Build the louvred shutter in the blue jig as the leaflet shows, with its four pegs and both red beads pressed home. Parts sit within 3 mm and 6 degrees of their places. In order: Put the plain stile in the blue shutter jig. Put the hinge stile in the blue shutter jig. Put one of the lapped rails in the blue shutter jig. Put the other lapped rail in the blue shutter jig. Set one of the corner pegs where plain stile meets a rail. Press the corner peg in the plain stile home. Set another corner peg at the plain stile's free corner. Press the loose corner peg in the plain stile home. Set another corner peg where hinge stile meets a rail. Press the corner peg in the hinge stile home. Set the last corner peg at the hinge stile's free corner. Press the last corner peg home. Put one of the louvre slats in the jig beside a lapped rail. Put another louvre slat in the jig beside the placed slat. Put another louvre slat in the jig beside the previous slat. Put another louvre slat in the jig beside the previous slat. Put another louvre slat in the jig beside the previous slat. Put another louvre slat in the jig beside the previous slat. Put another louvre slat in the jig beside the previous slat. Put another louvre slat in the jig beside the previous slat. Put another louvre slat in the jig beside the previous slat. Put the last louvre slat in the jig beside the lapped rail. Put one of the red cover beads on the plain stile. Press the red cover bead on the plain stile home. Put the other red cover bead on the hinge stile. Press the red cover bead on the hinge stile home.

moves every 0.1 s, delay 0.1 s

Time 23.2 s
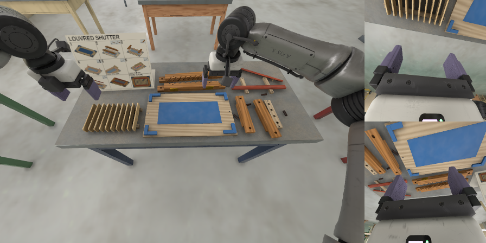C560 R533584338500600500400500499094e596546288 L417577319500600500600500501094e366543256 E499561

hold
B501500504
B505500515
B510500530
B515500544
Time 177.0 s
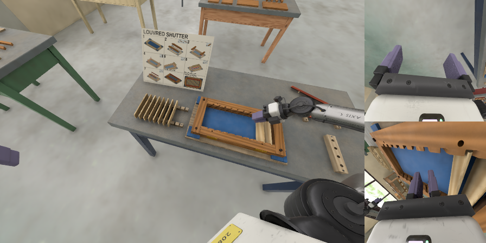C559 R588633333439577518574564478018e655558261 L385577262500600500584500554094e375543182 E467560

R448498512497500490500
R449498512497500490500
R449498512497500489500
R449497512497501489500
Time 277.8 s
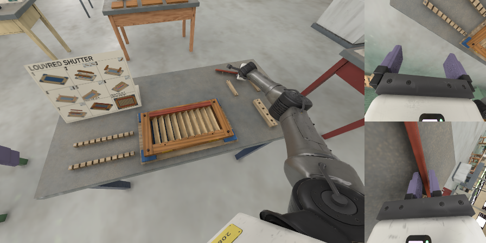C559 R603646434520566572518425564019e602596322 L385577262500600500584500554094e375543182 E467560

hold
R500500500500500500481
hold
hold
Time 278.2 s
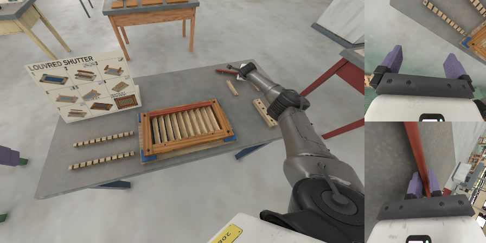C559 R603646435520566572518425564019e601596322 L385577262500600500584500554094e375543182 E467560

hold
hold
hold
hold
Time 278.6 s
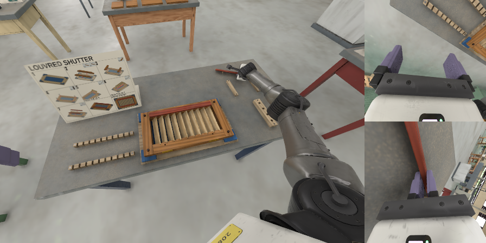C559 R603646435520566572517425564010e601596322 L385577262500600500584500554094e375543182 E467560

hold
R500494500
R500488499
R500482497500499500500
R500479493501498500500
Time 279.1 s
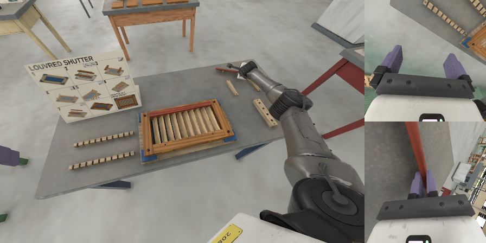C559 R603643434520566572517425564010e603595322 L385577262500600500584500554094e375543182 E467560

R500483484502495500500
R500489475503491500500
R499495466505487500500
R498498462506485500500
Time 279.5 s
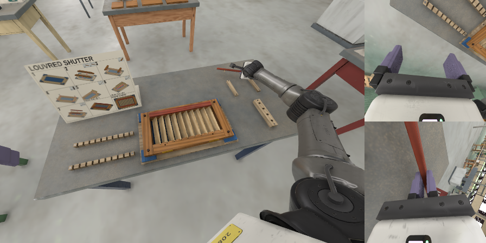C559 R603637427513563576511422562010e616591316 L385577262500600500584500554094e375543182 E467560

R498501463506485499500
R498503467505488499500
R498506477503492500500
R499508486501495500500
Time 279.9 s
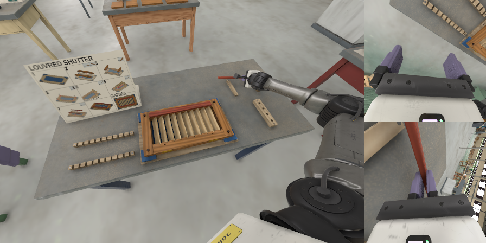C559 R602637412500557583499418557010e631583304 L385577262500600500584500554094e375543182 E467560

R500506494
hold
hold
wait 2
R500502500
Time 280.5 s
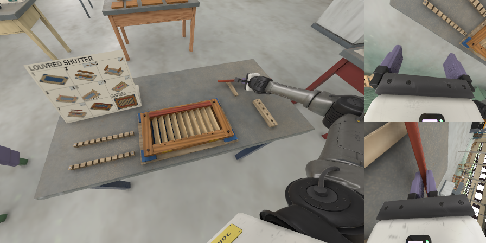C559 R602639409497556583497417556010e634581302 L385577262500600500584500554094e375543182 E467560

R500505500501500501500
R500507500
R500507500
R500506500
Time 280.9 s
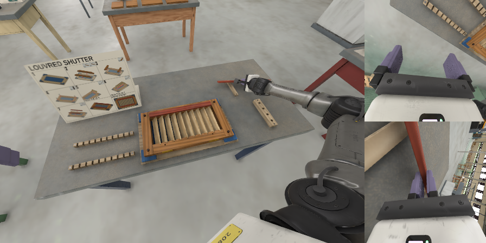C559 R602641409497556583498417556010e633582302 L385577262500600500584500554094e375543182 E467560

R500505500500500500533
R500503500
hold
hold
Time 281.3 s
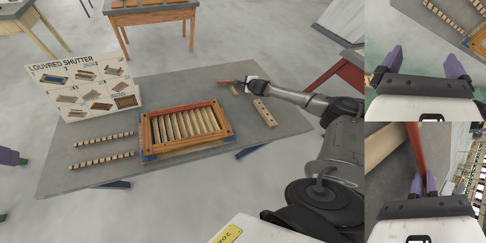C559 R602643409497556583498417555012e633583303 L385577262500600500584500554094e375543182 E467560

hold
hold
hold
hold
